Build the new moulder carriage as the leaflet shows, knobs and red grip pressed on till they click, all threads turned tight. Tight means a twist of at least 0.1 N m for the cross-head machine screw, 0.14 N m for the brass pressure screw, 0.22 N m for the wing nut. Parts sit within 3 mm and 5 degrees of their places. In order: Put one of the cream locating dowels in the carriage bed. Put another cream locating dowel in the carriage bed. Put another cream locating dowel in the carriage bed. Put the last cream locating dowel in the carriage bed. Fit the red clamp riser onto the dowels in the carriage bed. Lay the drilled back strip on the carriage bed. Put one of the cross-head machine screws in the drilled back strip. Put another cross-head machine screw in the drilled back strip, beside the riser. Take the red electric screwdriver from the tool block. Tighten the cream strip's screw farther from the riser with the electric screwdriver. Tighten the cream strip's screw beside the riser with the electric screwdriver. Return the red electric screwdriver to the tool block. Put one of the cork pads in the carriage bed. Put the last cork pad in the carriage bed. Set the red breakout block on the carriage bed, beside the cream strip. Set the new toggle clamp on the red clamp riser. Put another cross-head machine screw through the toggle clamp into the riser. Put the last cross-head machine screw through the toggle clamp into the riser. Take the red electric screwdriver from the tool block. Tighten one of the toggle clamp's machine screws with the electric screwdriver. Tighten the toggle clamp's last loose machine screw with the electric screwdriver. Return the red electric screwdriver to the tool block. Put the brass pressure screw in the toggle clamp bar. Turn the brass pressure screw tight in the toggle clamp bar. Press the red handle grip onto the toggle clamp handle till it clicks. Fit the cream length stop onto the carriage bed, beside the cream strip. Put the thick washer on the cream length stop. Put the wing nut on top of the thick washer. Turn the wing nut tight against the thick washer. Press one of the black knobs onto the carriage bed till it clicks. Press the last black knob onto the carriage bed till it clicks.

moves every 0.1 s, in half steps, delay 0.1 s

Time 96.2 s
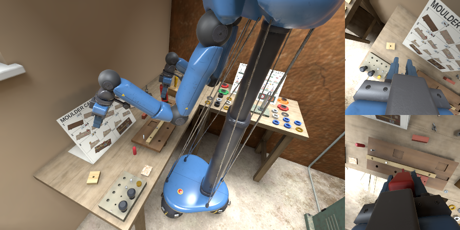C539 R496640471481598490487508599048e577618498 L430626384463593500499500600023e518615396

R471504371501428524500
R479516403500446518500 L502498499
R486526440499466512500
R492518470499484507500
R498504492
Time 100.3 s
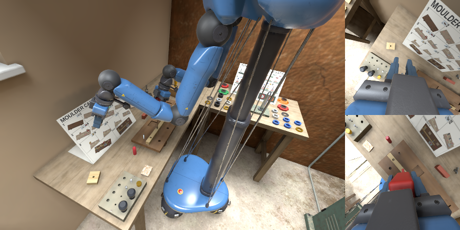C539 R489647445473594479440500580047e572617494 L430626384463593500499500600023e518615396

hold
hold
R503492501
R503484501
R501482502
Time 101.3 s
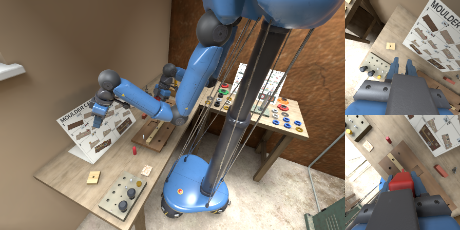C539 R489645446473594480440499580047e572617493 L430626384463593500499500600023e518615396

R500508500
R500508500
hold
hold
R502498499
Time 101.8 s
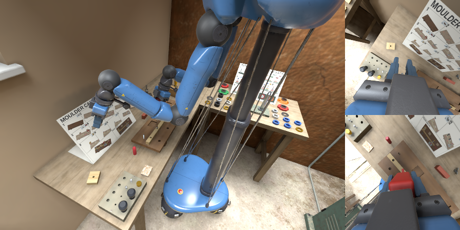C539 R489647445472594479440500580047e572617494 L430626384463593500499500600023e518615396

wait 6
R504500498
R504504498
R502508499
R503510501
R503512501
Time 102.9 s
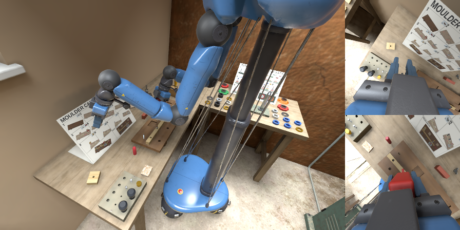C539 R489648445472594480440499580047e572617494 L430626384463593500499500600023e518615396

hold
hold
hold
hold
hold
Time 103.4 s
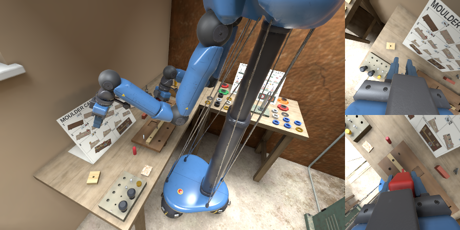C539 R489648445471594479440499580047e573617494 L430626384463593500499500600023e518615396

R503512501
hold
hold
R500512500
hold
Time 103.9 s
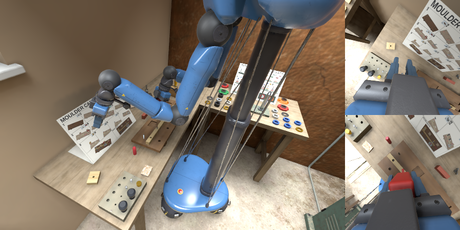C539 R489648445471594479440499580047e573617494 L430626384462593500499500600023e518615396

R503512501
R503512501
hold
hold
R503512501
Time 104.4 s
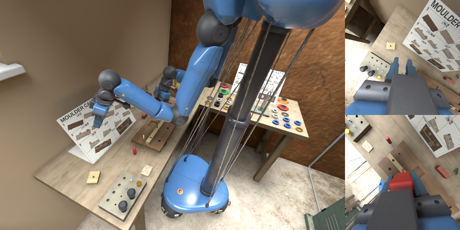C539 R489648445471594479440499580047e573617494 L430626384462593500499500600023e518615396

hold
R503514501
hold
hold
hold
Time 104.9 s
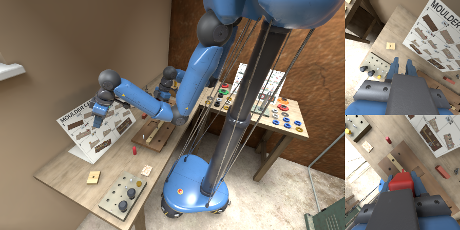C539 R489649445471594479440499580047e573617494 L430626384462593500499500600023e518615396

hold
hold
R501512502
hold
R503512501
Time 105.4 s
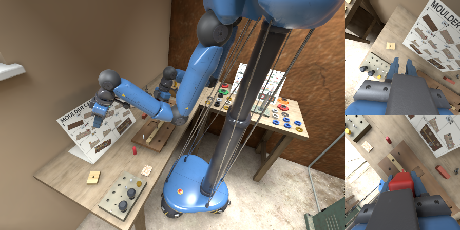C539 R489649445471594479439499580047e573617494 L430626384463593500499500600023e518615396

R503512501
hold
R503514501
hold
hold
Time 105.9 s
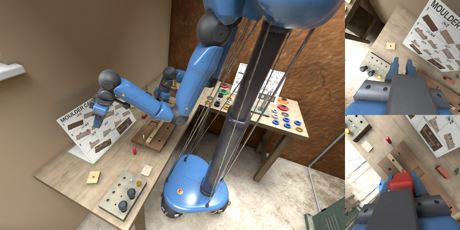C539 R489649445471594479440499580047e573617494 L430626384462593500499500600023e518615396

hold
hold
hold
R501514502
hold
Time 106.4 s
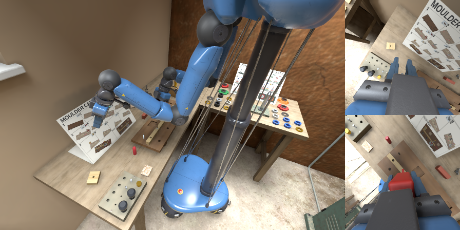C539 R489649445471594479440499580047e573617494 L430626384463593500499500600023e518615396

hold
hold
hold
R503514501
hold
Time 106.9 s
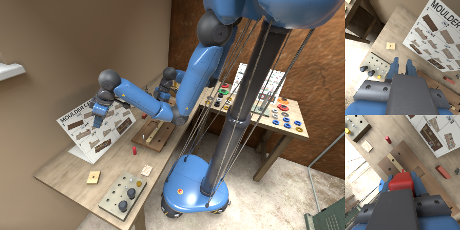C539 R489650445472594479439499580047e573617494 L430626384462593500499500600023e518615396

hold
R504514503499500498490
R504514503498502496490
R502514504500504496490
hold
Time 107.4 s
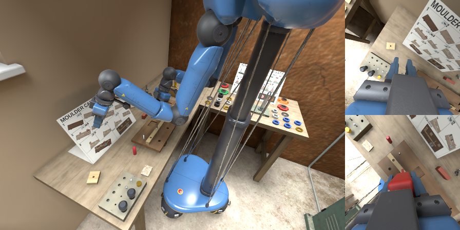C539 R489650445472593478438499578046e573617494 L430626384462593500499500600023e518615396

hold
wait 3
R503506501
R503500501501502497500
R503500501501498497500
R503498501501494497500
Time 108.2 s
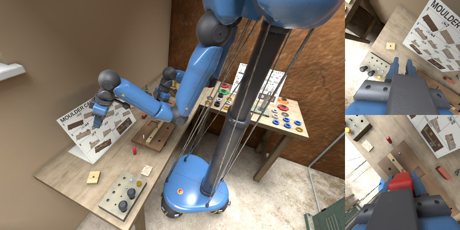C539 R489650445472594478438500578046e573617494 L430626384463593500499500600023e518615396

hold
R504496503
R504492503
R503488501
hold
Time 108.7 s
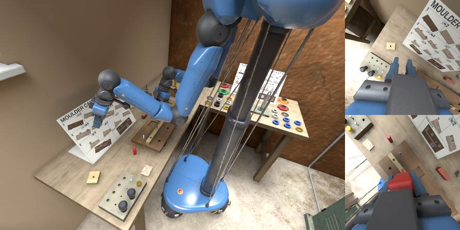C539 R489649445473594478436500577046e573617494 L430626384463593500499500600023e518615396

hold
hold
R507484514500506500500
R515472535500514500500
R526476565500524500500
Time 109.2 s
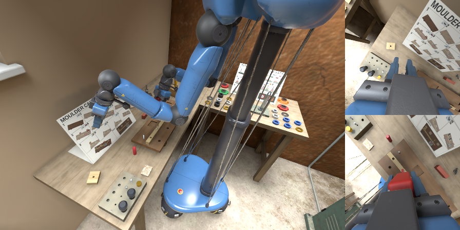C539 R490646447473594479439500579046e573617494 L430626384463593500499500600023e518615396

R536486589502534499500
R542490602502540499500
R543490604502542499500
R540488603500542500500
R536492594501538502500
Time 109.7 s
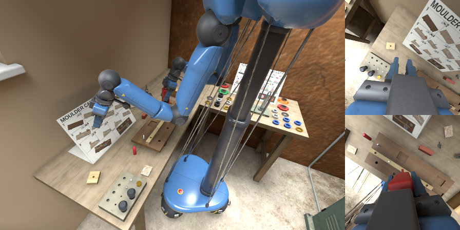C539 R501643473468594489469500595046e588617501 L430626384463593500499500600023e518615396

R526508565501526502500
R515520535500516500500
R505516515
hold
hold
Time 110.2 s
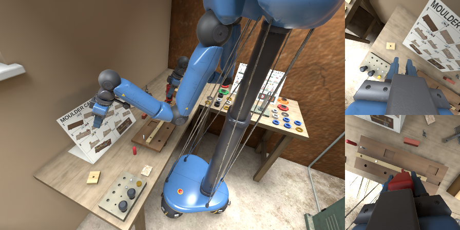C539 R505645486466594495487500599046e600616502 L430626384463593500499500600023e518615396

R502498499
R503498501501500502500
R501502502
R499506503500500504500
R499508503
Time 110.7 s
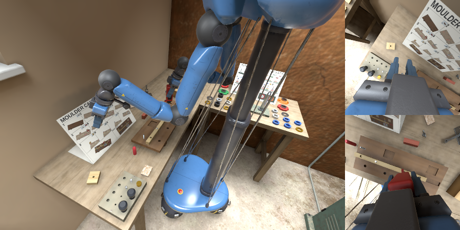C539 R505646486465594495487500599046e600616502 L430626384463593500499500600023e518615396

R500508500
hold
hold
hold
R503502501
R503506501
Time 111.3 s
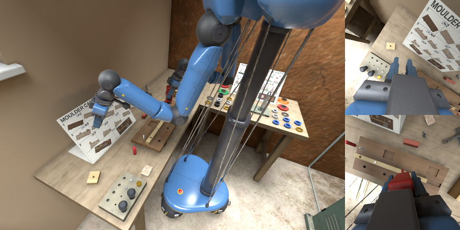C539 R505647486464593495487500599046e602615502 L430626384463593500499500600023e518615396

R501510502
R500512500
R500514500
hold
hold
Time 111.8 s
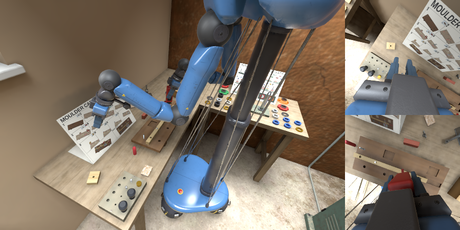C539 R505648486464593495487500599046e602615502 L431626384462593500499500600023e518615396

hold
R501514502
hold
R501514502
hold
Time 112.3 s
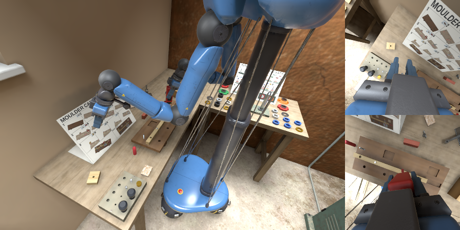C539 R505648486464593495487500599046e602615502 L430626384462593500499500600023e518615396

R501514502
R501514502
R501514502
hold
R501514502
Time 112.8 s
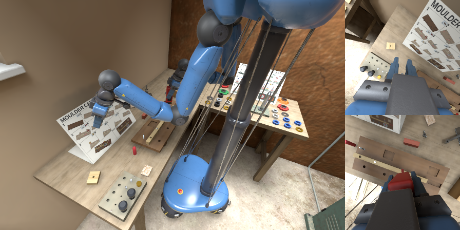C539 R505648486464593495487500599046e602615502 L430626384462593500499500600023e518615396

R501514502
hold
hold
R501514502
R501514502
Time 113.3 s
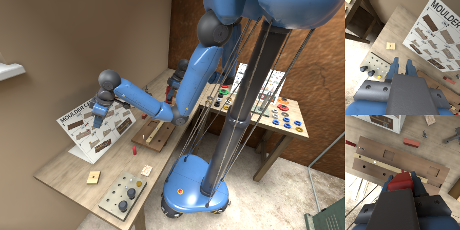C539 R505648486464593495487500599046e602615502 L430626384462593500499500600023e518615396

R501514502
hold
hold
R501514502
hold
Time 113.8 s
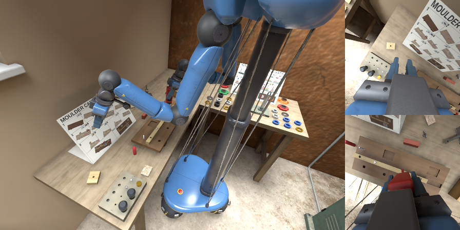C539 R505649486464593495487500599046e602615502 L430626384462593500499500600023e518615396

hold
R501514502
hold
hold
hold
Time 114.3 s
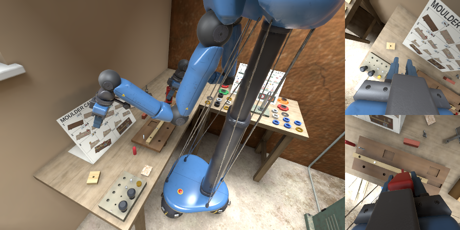C539 R505649486464593495487500599046e602615502 L430626384462593500499500600023e518615396

R501514502
hold
hold
R501514502
hold
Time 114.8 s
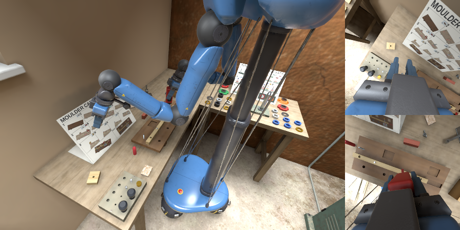C539 R505649486464593495487500599046e603615502 L430626384462593500499500600023e518615396

hold
hold
R501514502
hold
hold
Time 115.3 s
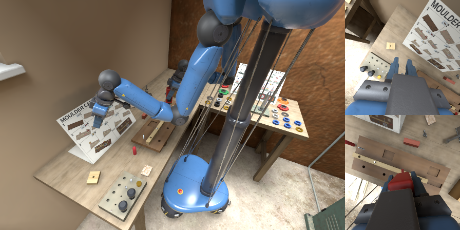C539 R505649486464593495487500599046e603615502 L430626384462593500499500600023e518615396

R501514502
hold
hold
R501514502
hold
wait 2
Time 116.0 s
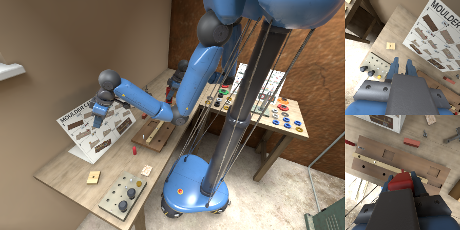C539 R505650486464593495486500599046e603615502 L430626384462593500499500600023e518615396

hold
hold
hold
hold
R502508504
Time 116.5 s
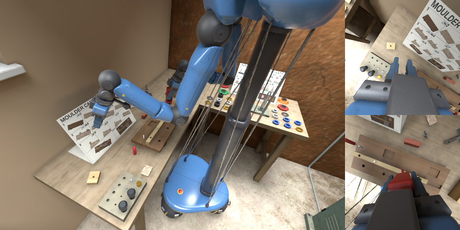C539 R505650486464593495484500599046e603615502 L430626384462593500499500600023e518615396

R502502504
R501500502499500498500
R501500502501496497500
R501498502
R503496501
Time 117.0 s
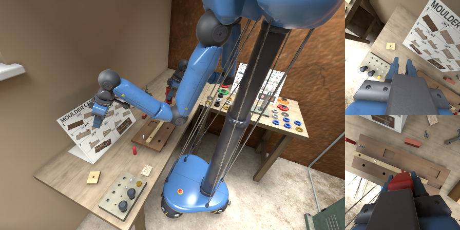C539 R505650486464593493483500599046e603615502 L430626384463593500499500600023e518615396

R503492501
R503490501
R500492500
hold
hold
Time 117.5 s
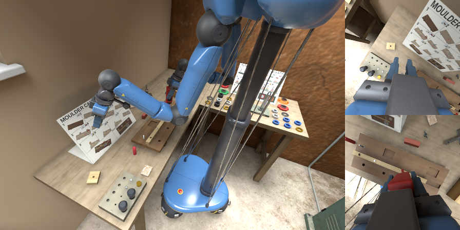C539 R505648486465593494483500599046e602615502 L430626384463593500499500600023e518615396

hold
R506484521496514497500
R511472548494532492500
R514476582493554486500
R520484611491574482500
R523488623493584481500
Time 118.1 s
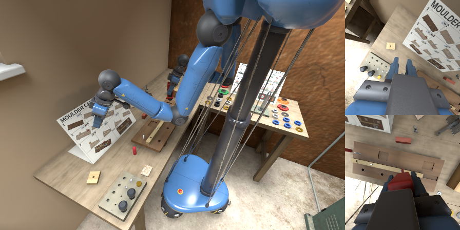C539 R507644496470595498507504600046e600616499 L430626384463593500499500600023e518615396

R524490624496588482500
R530490623501588484500
R537490620504588487500
R546492615507588492500
R556494613512588496500
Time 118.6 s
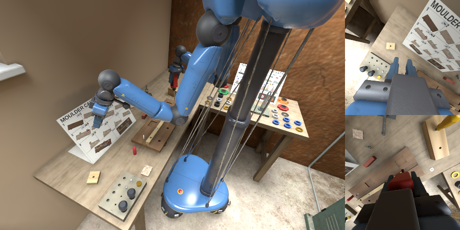C539 R515642530489599512578502562046e589617495 L430626384463593500499500600023e518615396

R566496610514588497500
R571496607516588496500
R574496604518586496500
R570498599519582497500
R554510576515562499500
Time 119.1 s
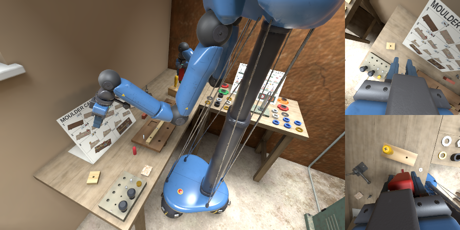C539 R533641560508596526599496484046e583618497 L430626384463593500499500600023e518615396

R535522547512538501500
R518516522509518500500
R506504504504506500500
R501498497
hold
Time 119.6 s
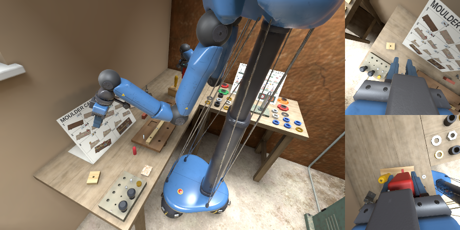C539 R541645572517594530588500452046e581618498 L430626384463593500499500600023e518615396

hold
hold
R498498501
R498498501
hold
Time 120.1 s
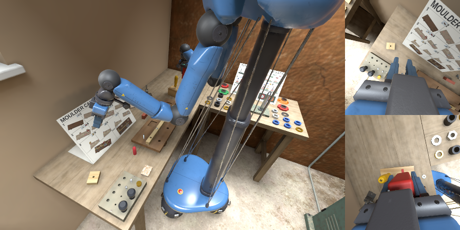C539 R541645572517594530588500452046e581618498 L430626384463593500499500600023e518615396

hold
R501508497
R503518496502500499500
R502518499
R500512500
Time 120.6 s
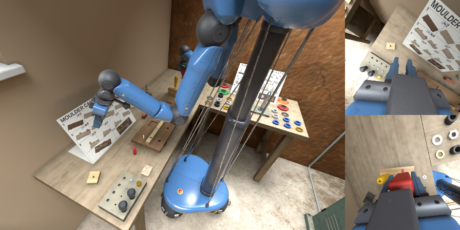C539 R541648572517593531588500452046e582618497 L430626384463593500499500600023e518615396

R500506500
hold
hold
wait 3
R503496496
hold
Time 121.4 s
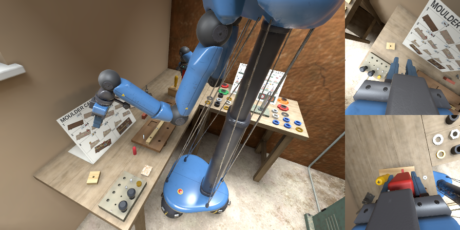C539 R541649572517593531588500452046e582618497 L430626384463593500499500600023e518615396

hold
hold
R500522500
R500546500
R501552497
R501548497
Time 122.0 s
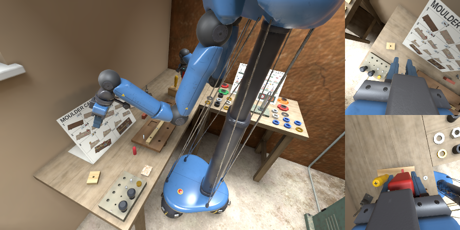C539 R541655572517594531587500452046e583618496 L430626384463593500499500600023e518615396

R502540499
R502528499
R499512498
hold
hold
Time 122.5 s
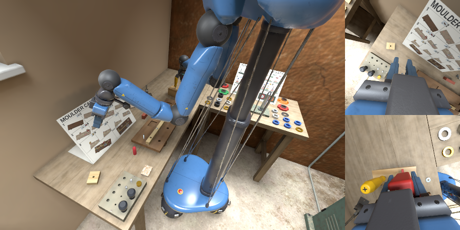C539 R541664572517593531588500452046e585617494 L430626384463593500499500600023e518615396

hold
R502498499500500500520
hold
hold
R500500500
hold
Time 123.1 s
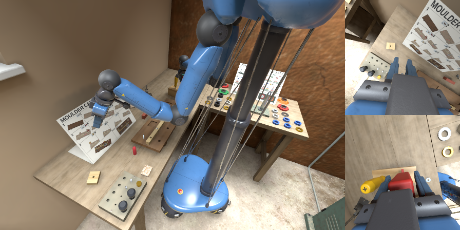C539 R541664572517593531588500452066e585617494 L430626384463593500499500600023e518615396

R500500500
hold
hold
R494464487
R488428477
R484414477500494500500
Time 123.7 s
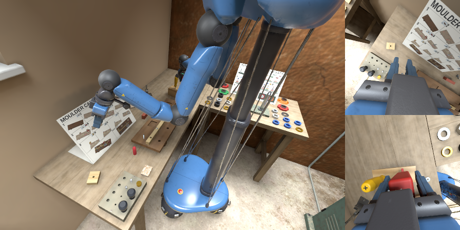C539 R541661571517593531588500452066e585617494 L430626384463593500499500600023e518615396

R481410485498486501500
R472410507494462501500
R464416531491436500500
R456438546492420502500
R453460553496414502500
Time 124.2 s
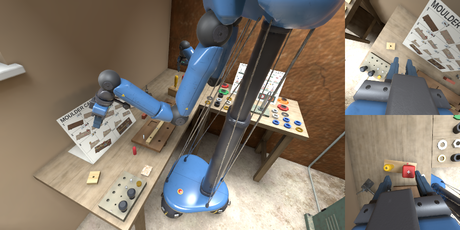C539 R535639569509594532596500472066e579618500 L430626384463593500499500600023e518615396

R452466555502412504500
R453468553506414504500
R462472544511426504500
R468476534511440504500
R483486520508466503500
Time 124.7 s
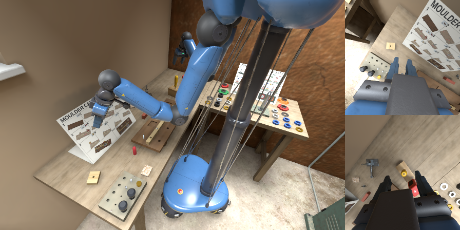C539 R522628583482594528586501551066e571616513 L430626384463593500499500600023e518615396

R496496506503490501500
hold
hold
R499504498 L500504500
R499516498e500518500 L500516500e500518500
